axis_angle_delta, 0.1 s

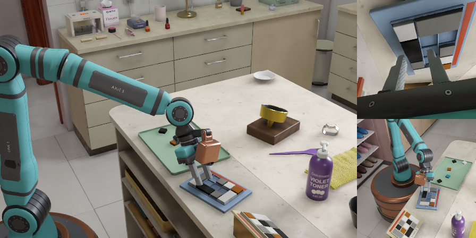R 433 -541 46, 2 -44 -90, 100 3 0, 35. Camera -371 -1311 849, 60 65 -47, 73 -69 -3

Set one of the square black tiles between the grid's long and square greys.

position: 1.9 4.7 1.3; rotation: 0.01 0.02 1.00 3.5
